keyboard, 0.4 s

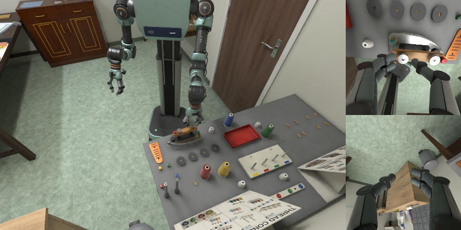R -372 754 847, -15 91 -38, 88 -5 -48, 32, tips 0 -25 145, 12 24 147, -12 24 147. L 107 787 609, 0 100 0, -92 0 -39, 33, tips 0 25 146, 12 -24 147, -12 -24 147. Base. Camera 942, 0 76 65, 100 0 0

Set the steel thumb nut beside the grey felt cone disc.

L> f14 w1 e3
